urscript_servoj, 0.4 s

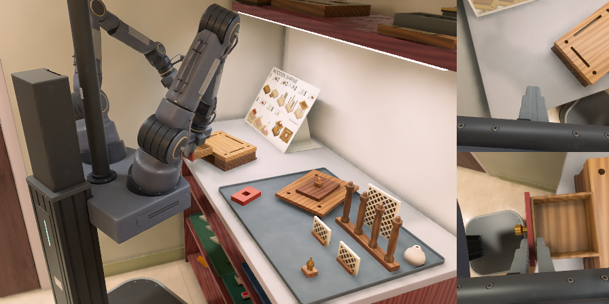R joints -16 31 5 134 1 11 115, 311 -23 85, 5 40 -91, 99 -11 0, 11. L joints 14 23 4 99 8 38 110, 528 246 187, 35 -36 -86, -76 -65 -4, 0. Torso joints 541. Base. Camera -566 -1025 707, 67 61 -42, 68 -73 1
servoj([-0.2806, 0.5473, 0.0829, 2.3404, 0.0199, 0.1869, 2.0022]) # right
rq_move(229) # right
servoj([0.2483, 0.4002, 0.0619, 1.7347, 0.1354, 0.6624, 1.9190]) # left
rq_move(255) # left
set_torso([0.541])
set_base([0.000, 0.000, 0.0000])

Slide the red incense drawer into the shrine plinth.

servoj([-0.2634, 0.6915, 0.0754, 2.3445, 0.0214, 0.0387, 1.9788]) # right
rq_move(255) # right
servoj([0.2493, 0.3994, 0.0624, 1.7357, 0.1363, 0.6622, 1.9177]) # left
set_base([0.000, 0.000, 0.0001])
